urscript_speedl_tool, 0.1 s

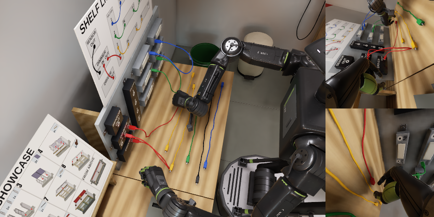R 53 1028 809, 24 70 67, -94 0 35, 10, tips 15 29 125, 15 64 125, 6 43 74, -10 40 66, -21 39 59. L -117 953 379, -66 70 26, -4 32 -95, 8, tips 15 -31 125, 15 -63 125, 6 -43 75, -10 -40 66, -22 -39 60. Base. Camera 1066, -4 80 60, 100 5 0

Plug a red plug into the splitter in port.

speedl(in_tool([0.018, 0.059, -0.013, 0.11, 0.05, 0.23]), a=5) # right
rq_move(230) # right
set_thumb([0.000, 0.000, 0.000]) # right
set_index([0.000, 0.000, 0.000]) # right
set_middle([0.000, 0.000, 0.000]) # right
set_ring([0.000, 0.000, 0.000]) # right
set_little([0.000, 0.000, 0.000]) # right
speedl(in_tool([0.000, 0.000, 0.000, 0.00, 0.00, 0.00]), a=5) # left
rq_move(234) # left
set_thumb([0.000, 0.000, 0.000]) # left
set_index([0.000, 0.000, 0.000]) # left
set_middle([0.000, 0.000, 0.000]) # left
set_ring([0.000, 0.000, 0.000]) # left
set_little([0.000, 0.000, 0.000]) # left
set_base([0.000, 0.000, 0.00])
